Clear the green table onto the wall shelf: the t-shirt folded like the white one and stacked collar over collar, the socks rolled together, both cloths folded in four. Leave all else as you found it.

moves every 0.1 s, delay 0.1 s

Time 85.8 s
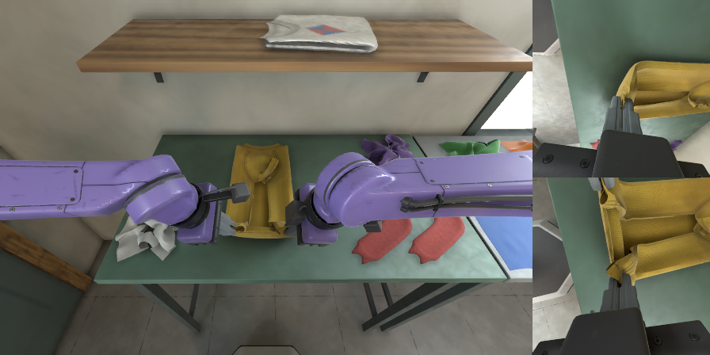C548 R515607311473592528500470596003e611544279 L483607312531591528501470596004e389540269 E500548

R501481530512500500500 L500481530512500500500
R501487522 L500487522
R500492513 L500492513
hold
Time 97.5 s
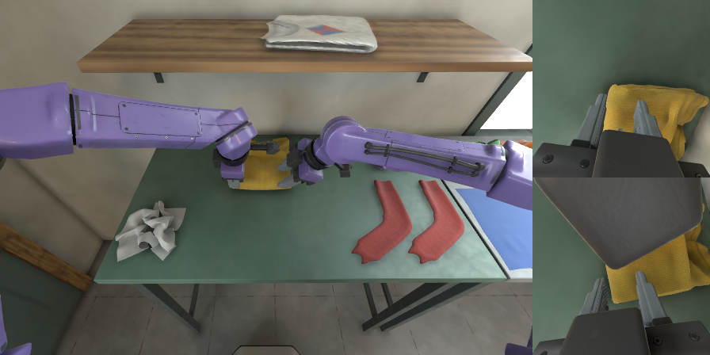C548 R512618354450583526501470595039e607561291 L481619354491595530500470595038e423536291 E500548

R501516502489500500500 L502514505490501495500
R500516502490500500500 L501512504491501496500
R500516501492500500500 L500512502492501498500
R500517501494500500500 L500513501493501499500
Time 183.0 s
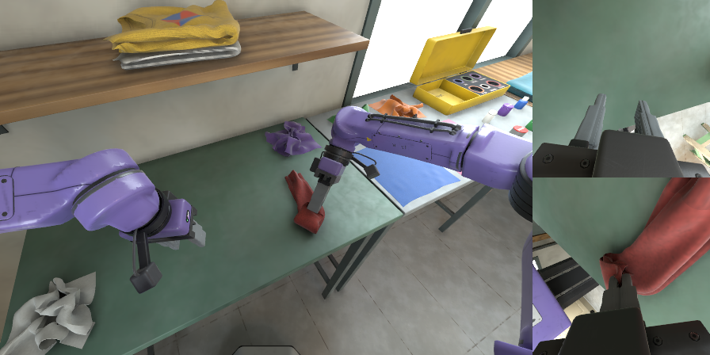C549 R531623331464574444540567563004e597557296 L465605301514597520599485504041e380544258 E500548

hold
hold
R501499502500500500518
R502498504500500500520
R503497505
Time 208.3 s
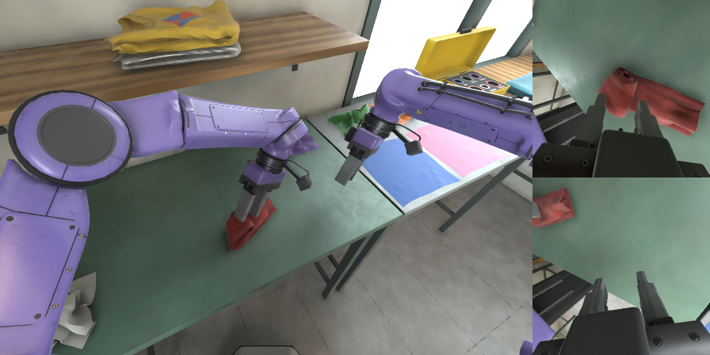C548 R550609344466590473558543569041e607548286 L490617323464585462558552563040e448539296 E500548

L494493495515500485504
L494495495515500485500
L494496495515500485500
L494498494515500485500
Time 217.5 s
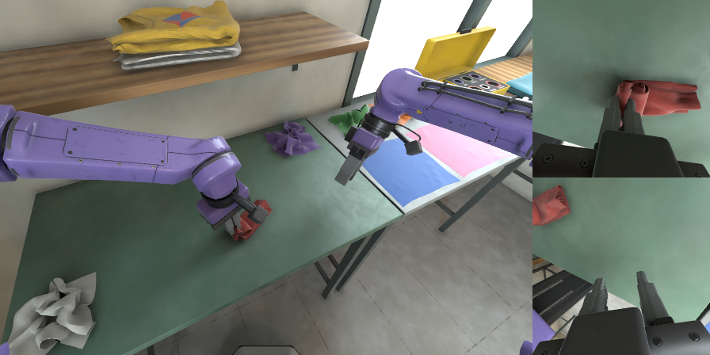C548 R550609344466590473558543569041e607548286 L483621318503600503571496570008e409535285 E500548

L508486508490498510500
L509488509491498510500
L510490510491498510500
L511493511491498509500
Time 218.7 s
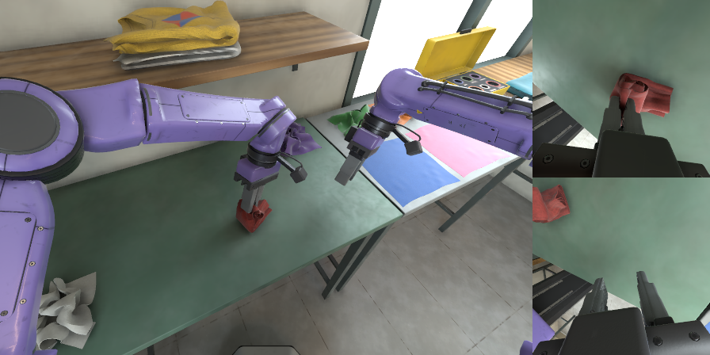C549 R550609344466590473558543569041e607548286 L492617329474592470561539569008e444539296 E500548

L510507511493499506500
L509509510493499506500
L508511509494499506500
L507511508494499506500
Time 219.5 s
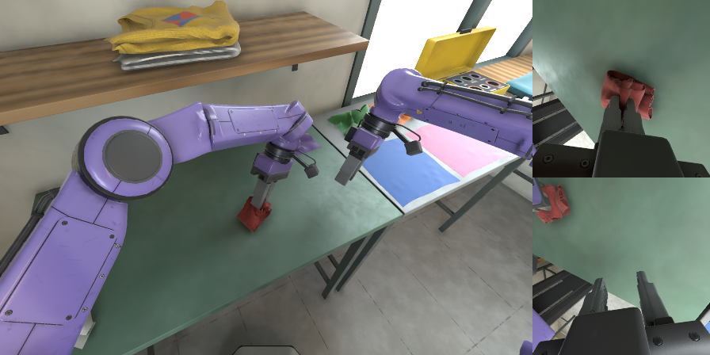C549 R550609344466590473558543569041e607548286 L496621334465584459555554564008e460550298 E500548

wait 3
L500501500
L503502503499500501500
L506503506498500502510
L507502507497500502500
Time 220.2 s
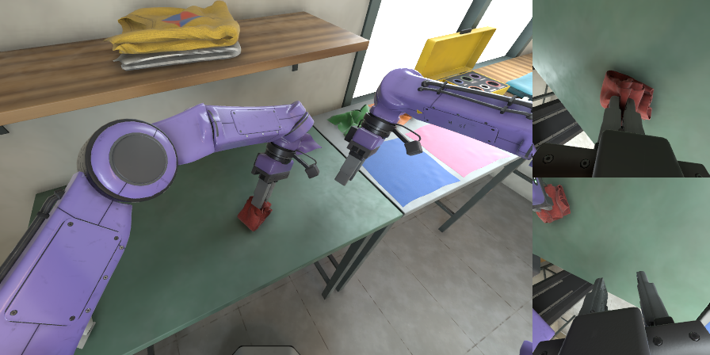C548 R550609344466590473558543569041e608548286 L497622334465584459555554564008e461550298 E500548

L506499506498500502514
L504493504501500499500
L503487504505500496505
L502483503509501492500
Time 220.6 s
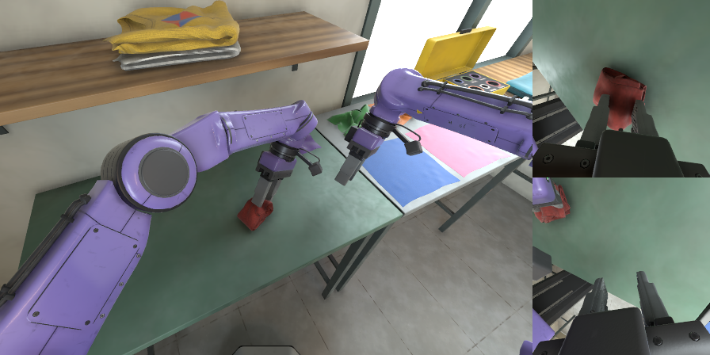C549 R550609344466590473558543569041e607548285 L499621336464583457554556563037e465553298 E500548

L501481501512503491500
L498481497514504490500
L494482492514506490500
L489483486514507490500
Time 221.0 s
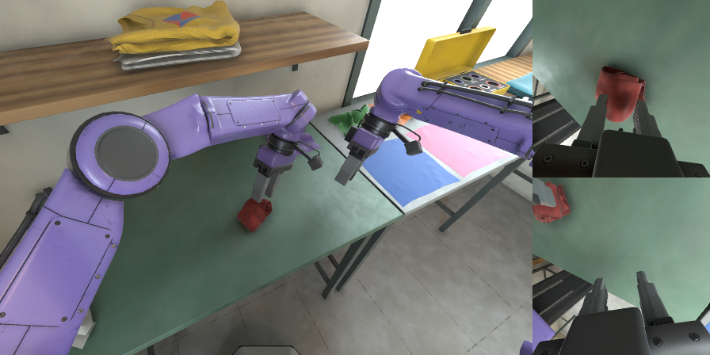C549 R550609344466590473558543569041e607548286 L499616336471590469560543568037e454543297 E500548

L485485482514507490503e449464484
L482487479514507490500
L480489478514507490500
L479491479514508490500
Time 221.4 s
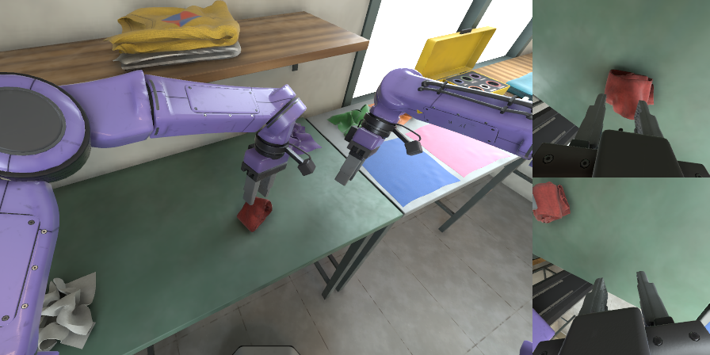C548 R550609344466590473558543569041e607548286 L494611331479597486569525568040e438532292 E500548

L478493481513508490500
L478495484511508492500
L478496486508508494500
L479497488506507496500
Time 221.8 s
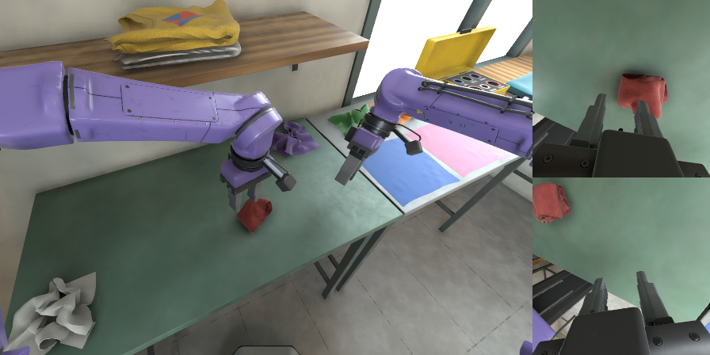C548 R550609344466590473558543569041e608548286 L488609326487599500576510565040e426529287 E500548

L478497489505507497500
L478498489504507498500
L477498489504508498500
L476499488504508498500
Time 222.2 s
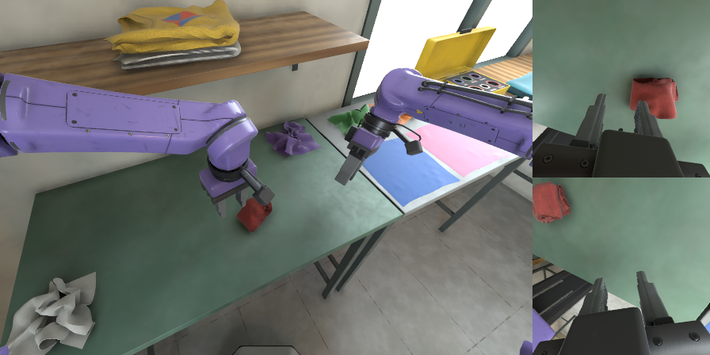C548 R550609344466590473558543569041e607548286 L480608322492599508581502558040e413527280 E500548

L476499488505507497500
L476499489505507497500
L476499489505507497500
L476499489504507498500
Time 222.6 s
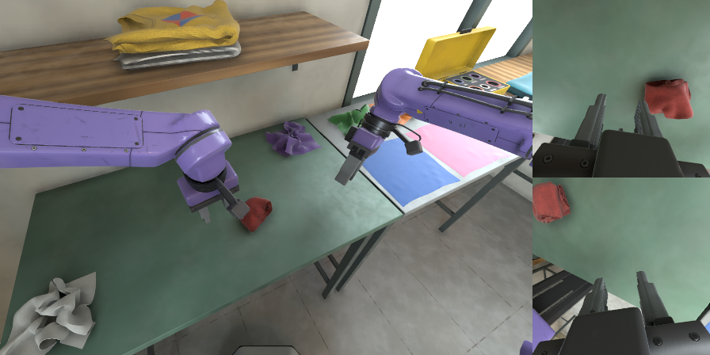C548 R550609344466590473558543569041e607548286 L474608319495599513585497552040e405528275 E500548

L477499489504507498500
L480499490503506498500
L484500492503505499500
L490500495502503499500
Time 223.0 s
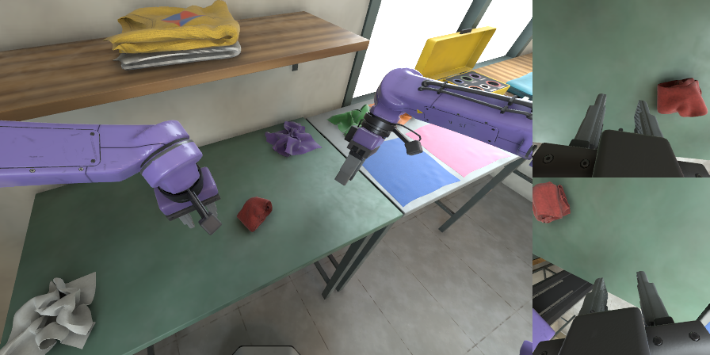C548 R550609344466590473558543569041e608548286 L466608315500598518589492545040e394531267 E500548

hold
L498500499
hold
hold
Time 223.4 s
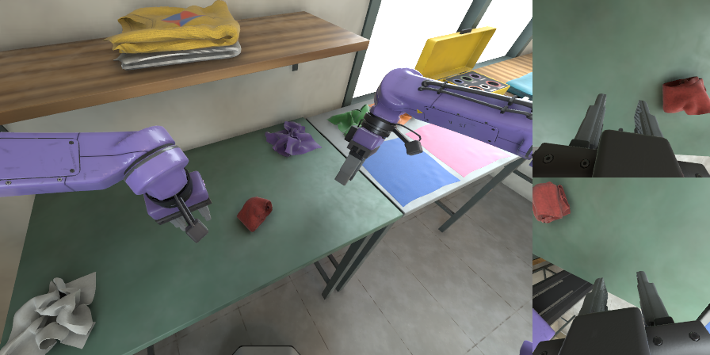C548 R550609344466590473558543569041e608548286 L464608314501598519590491543040e392532265 E500548

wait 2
R501500499 B500500502
R502500499500501499500 L499500499 B500500504
R503500499 L497500499500499500500 B500500507
R504500498 L496500498 B500500509
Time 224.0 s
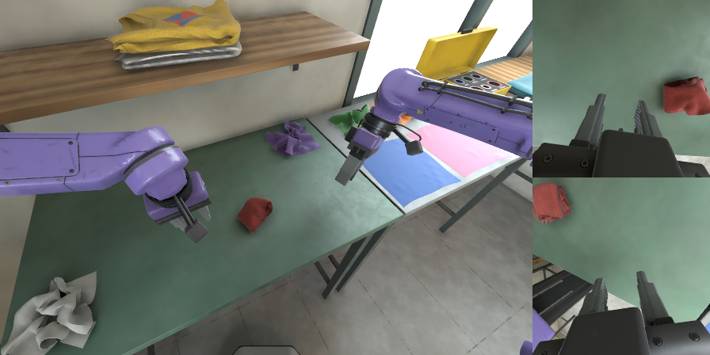C549 R550609344466590473558543569041e608548285 L464608314501598519590491543040e392532265 E500548

R506500498500501500500 L495500498 B500500511
R508500497500502500500 L495500498500499500500 B500500513
R511500496500503500500 L495500498500498500500 B500500515
R513500494500503500500 L496500498 B500500516
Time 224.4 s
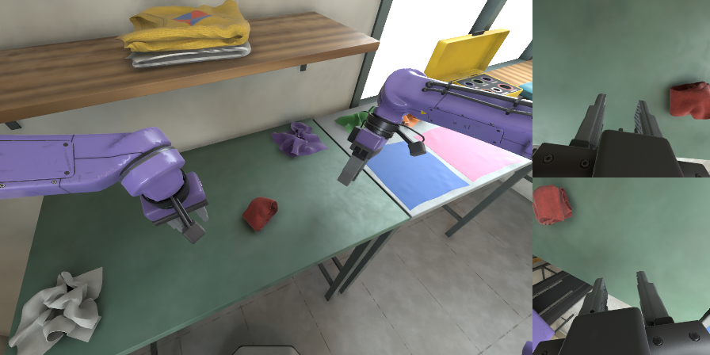C549 R552609343466590473559542568041e609548284 L463608314500598520589491544040e390533263 E500548

R515500493500503500500e514505489 L496500498 B500500518
R517499492500504500500 L496500498500499500500 B500500519
R519500492500504500500 L496500498 B500500521
R520500491500505500500 L497500498500499500500 B500500522
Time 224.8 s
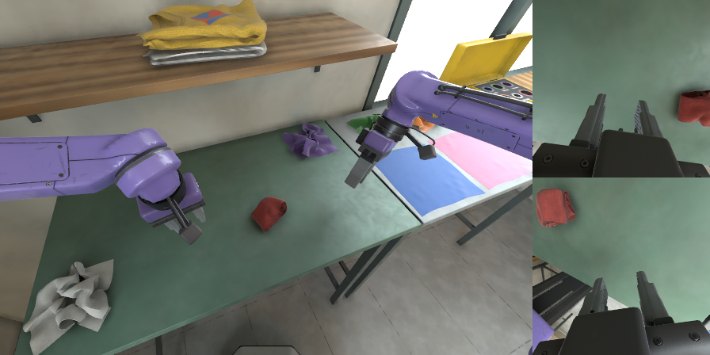C548 R557609341465590475562542566041e614549281 L461608313500598520589491545040e389533262 E500548

R522500489500505500500 L497500499 B500500523
R523500488500505500500 L497500499500499500500 B500500524
R525500487500506500500 B500500524
R525500487500506500500 L498499499 B500500525
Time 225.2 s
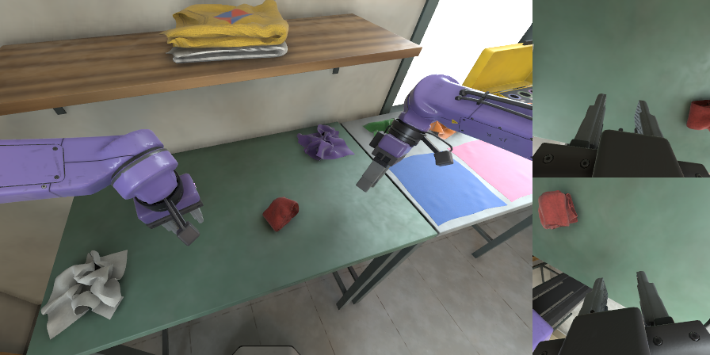C548 R564609338464590477565542563041e619551275 L460608313500598519588491546040e389534261 E500548

R526499486500506500500 B500500525
R526500485500506500500 B500500525
R526500484500506500500 B501500524
R526500483499506500500 B501500524
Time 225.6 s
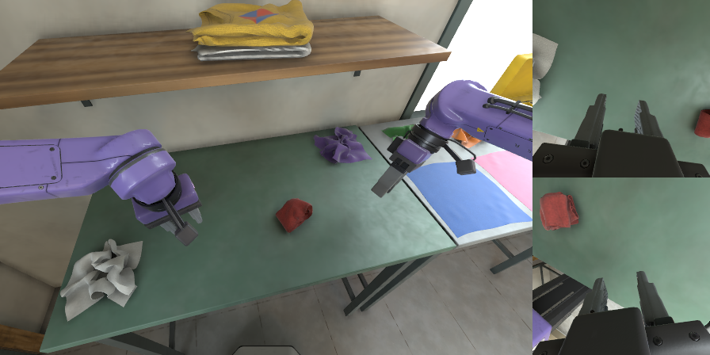C548 R572609334462590480570542558041e625553267 L460608312500598519588491546040e388534261 E500548

R526500483499506500500 B500500524
R525500483499506500500 B500500523
R525500482500506500500 L501500500 B500500522
R523500483500506500500 L502500501 B500500521
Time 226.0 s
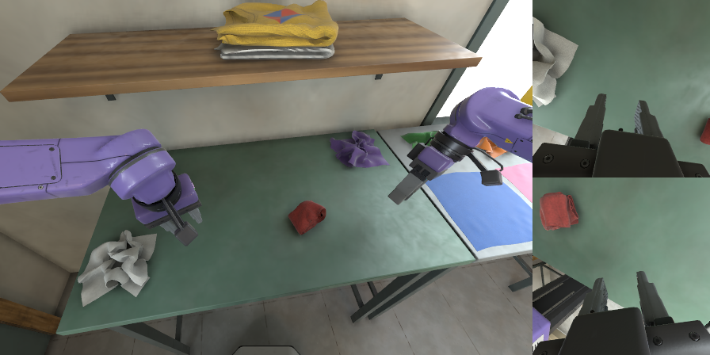C548 R580609329461590482573542553041e630557259 L460608313500598519588491546040e388534261 E500548

R523501484500506500500 B500500519
R521500484500506500500 L503500501 B500500517
R520500484499505500500 L503500501500501500500 B500500516
R518500484499505499500 L503500501 B500500515
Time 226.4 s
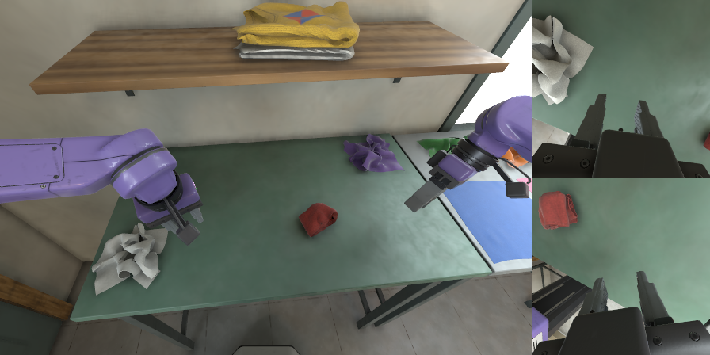C549 R587609323459590485577542548041e634563251 L461608313500598519588491546040e389533262 E500548

R516500486499504499500 L503500501 B500500513
R515500488500504500500 L503500501500501500500 B500500511
R513500489500503500500 L504500501 B500500508
R512500490500503500500 L505500502500502500500 B500500506
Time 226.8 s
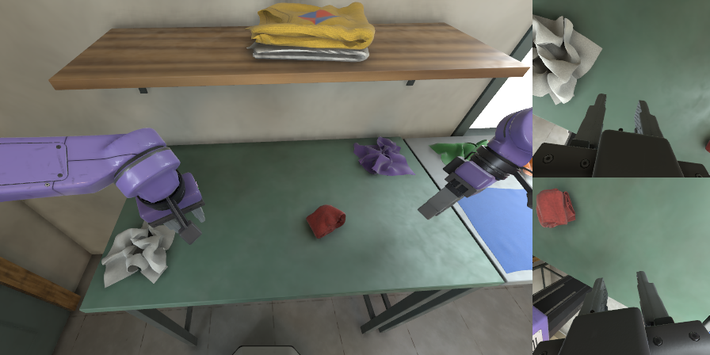C548 R591609320459590486579542545041e635568246 L462608313500598520589491545040e390533263 E500548

R510500491 L505500502 B500500504
R507500493500502500500 L505500502
R505500494500502500500 L504500502500501500500
R504500495 L504500501
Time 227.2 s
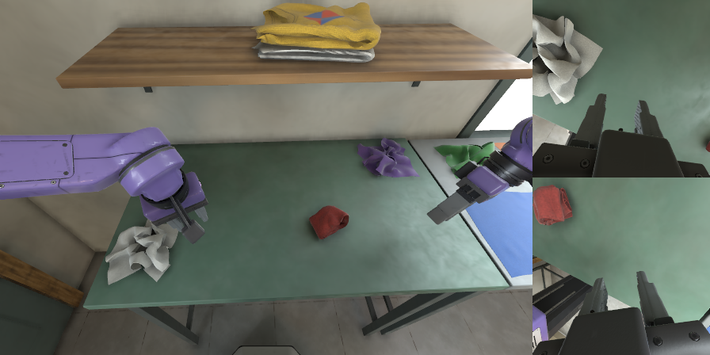C548 R595609316459590488580542542041e636573242 L463608314501598519589491544040e391532265 E500548

R504500496 L503500501500501500500
hold
hold
hold
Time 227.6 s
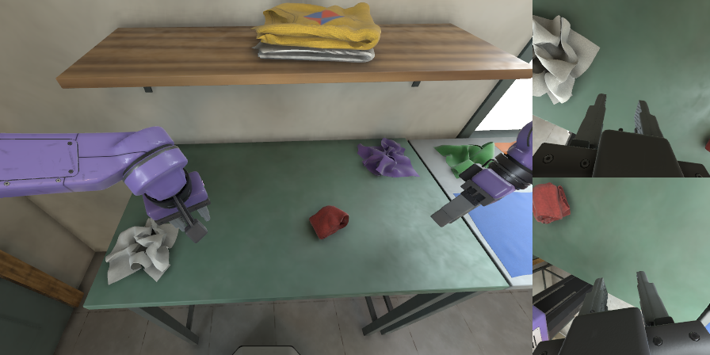C548 R596609315459590488581542542041e636575241 L464608314501598519590491543040e392532265 E500548

R493499505501500498500
R484499511501500496503
R473498519502501492500
R464498524503501489503
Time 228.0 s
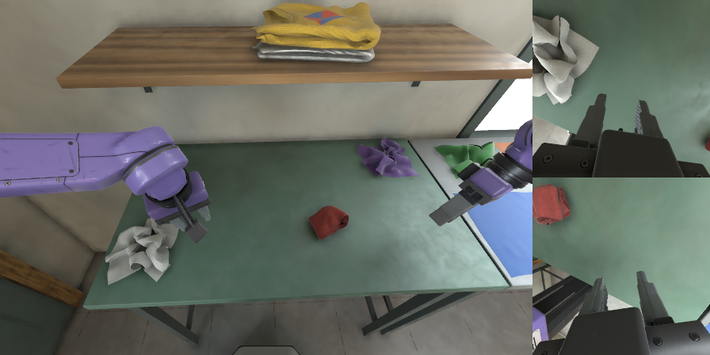C548 R593609317461591489581540542044e636570244 L464608314501598519590491543040e392532266 E500548

R459498526503501488500
R458498525504501487503
R458498522504501487500
R459498519504501487503
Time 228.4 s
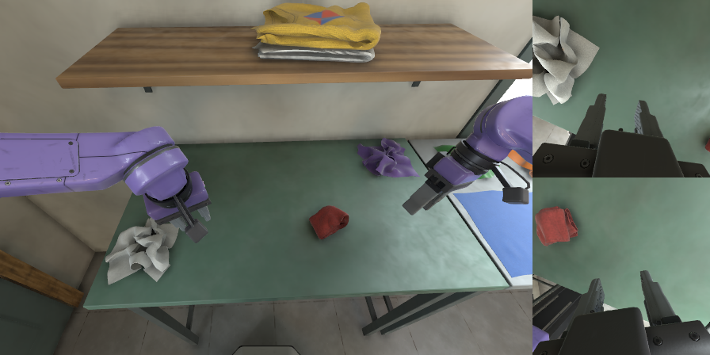C548 R583608324471595491586530542050e633560252 L464608314501598519590491543040e392532265 E500548

R459499516504501488500
R461499514504501488503
R462499510504501488500e473472528
R463500507504501487500e472474527
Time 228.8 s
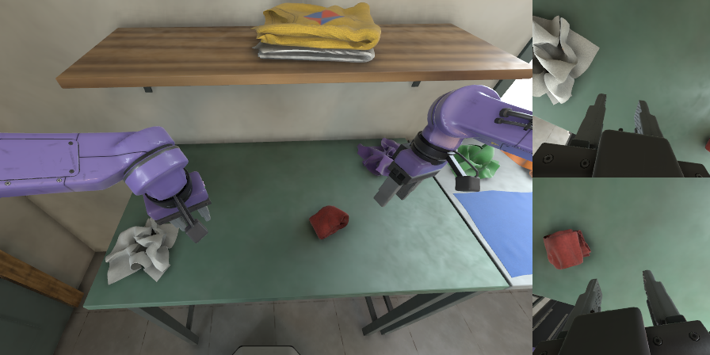C548 R569608330487599496590514542056e623546264 L464608314501598519590491543040e392532265 E500548

R464500504505501486500
R465500501506501485500
R465500496507501483500
R465500491508500482503
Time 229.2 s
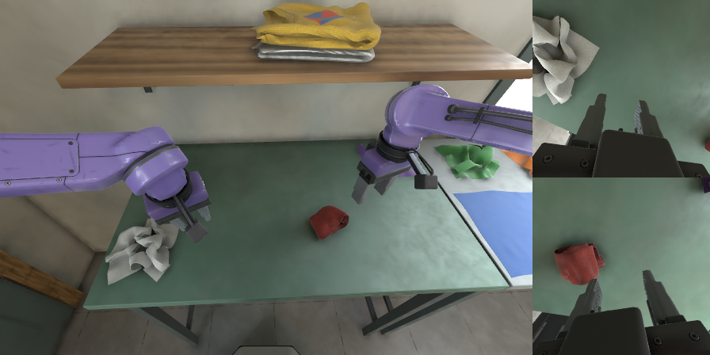C549 R558608331502600501591498541056e613537272 L464608314501598519590491543040e392532265 E500548

R466501487509500481500
R467501485509500481500e452470513
R470502485509500480500e449472512
R474503485509500480500
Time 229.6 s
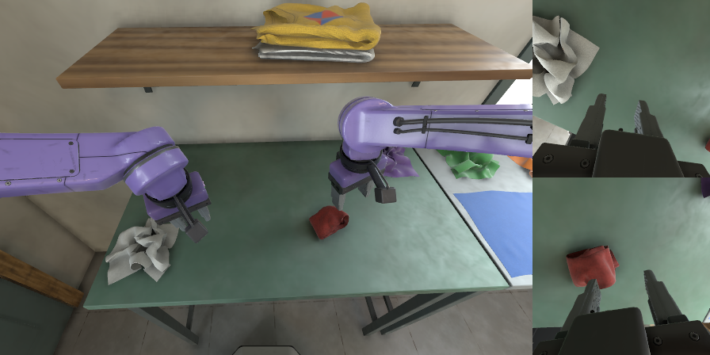C548 R548608327523597510588475540059e598527276 L464608314501598519590491543040e392532266 E500548

R479507488509500480500
R484511490509500481500
R489515494508500483500
R493516496506499487500
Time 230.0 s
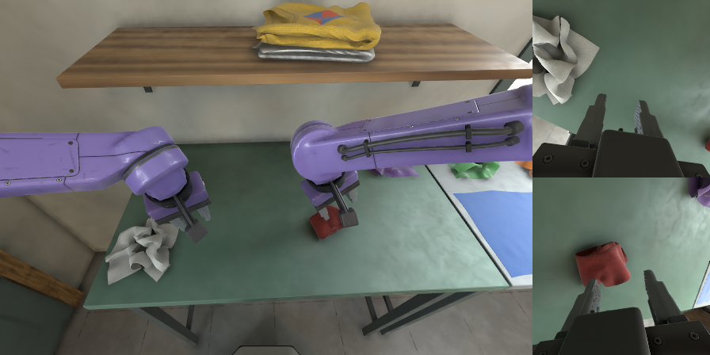C548 R541610324543588519581453536059e581521279 L464608314501598519590491543040e392532266 E500548

R496512498504499491500
hold
hold
R500501500500500500500
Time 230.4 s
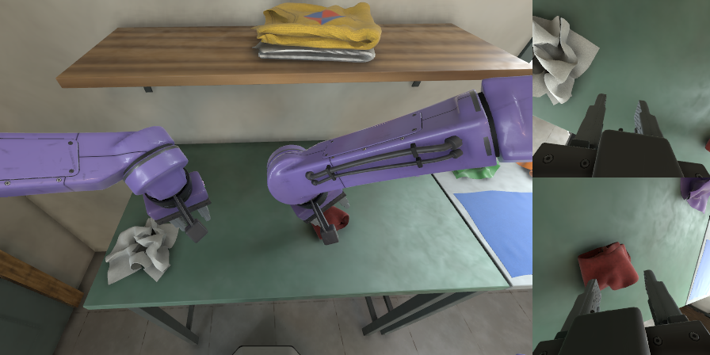C549 R540614323551583523576444534059e574520280 L464608314501598519590491543040e392532265 E500548

hold
hold
R502504501500500501500
R505508502499500502500
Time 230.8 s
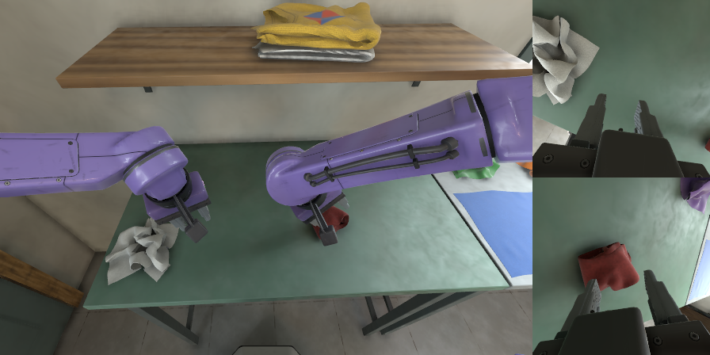C548 R540614323551583523576444534059e574520280 L464608314501598519590491543040e392532265 E500548

R507512503e510508507
R507514504499501503500
R507514505499501503500
R507514504499500503500
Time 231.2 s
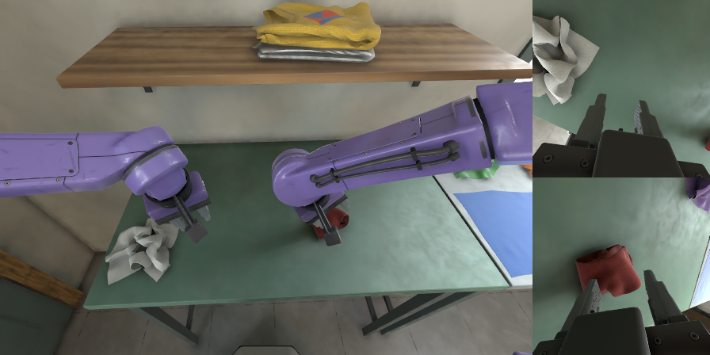C549 R542618324549585522577447534059e577523282 L464608314501598519590491543040e392532265 E500548

R507514504499500503500
R507514504498500503500
R505510503
hold
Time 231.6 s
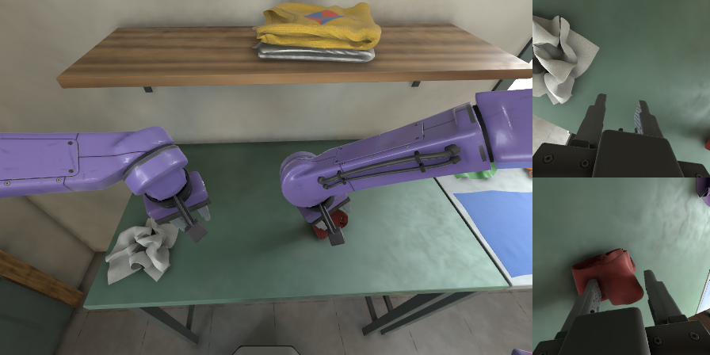C548 R544622325546586520579450535059e579525284 L464608314501598519590491543040e392532265 E500548

R501502501500500501500
R500501500
hold
hold
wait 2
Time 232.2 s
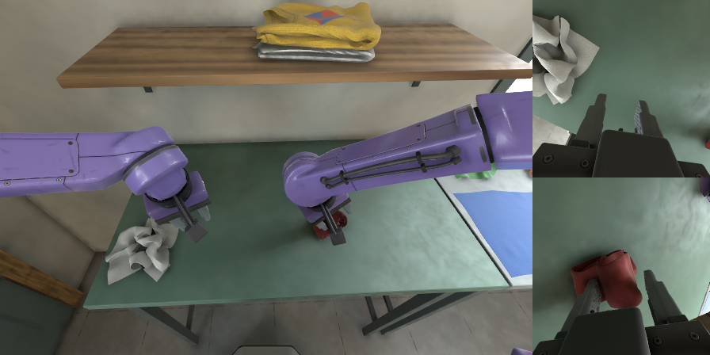C548 R544623326545587520579450535059e580525284 L464608314501598519590491543040e392532265 E500548

R500500500500500500497
hold
R500500500500500500497
hold
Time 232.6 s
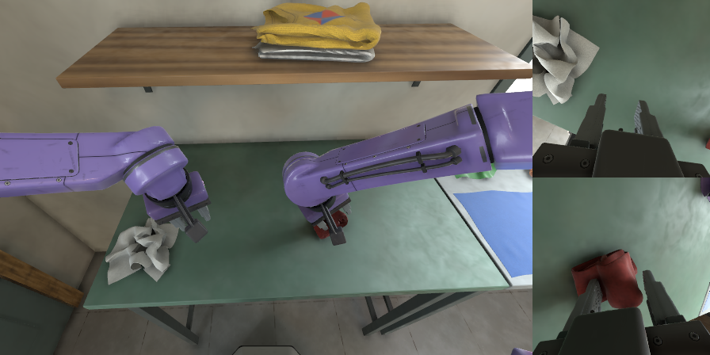C548 R544623326545587520579450535053e580525284 L464608314501598519590491543040e392532265 E500548

R500500500500500500497
hold
R500500500500500500497
hold
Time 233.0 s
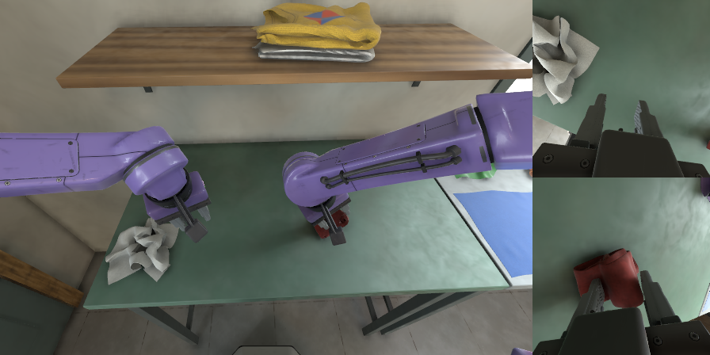C548 R544623326545587520579450535047e580525284 L464608314501598519590491543040e392532265 E500548

R500500500500500500497
hold
R501500500500500500497
hold
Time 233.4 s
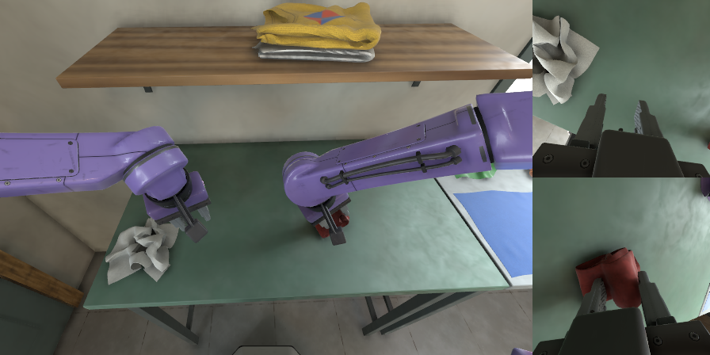C548 R544623326545587520579450535041e580525284 L464608314501598519590491543040e392532265 E500548

R501500500500500500497
R500500500
R500500500500500500497
hold
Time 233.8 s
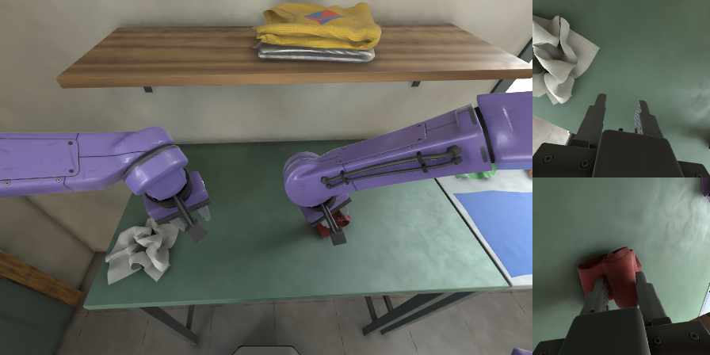C548 R544623326545587520579450535035e580525284 L464608314501598519590491543040e392532265 E500548

R500500500500500500497
hold
R500500500500500500497
hold
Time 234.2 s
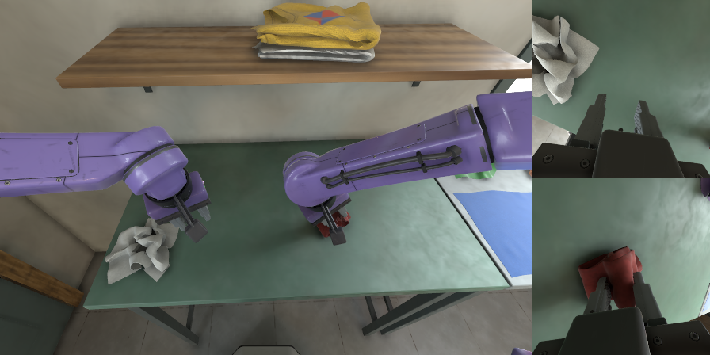C548 R544623326545587520579450535029e580525284 L464608314501598519590491543040e392532265 E500548

R500500500500500500497
hold
R500500500500500500497
hold
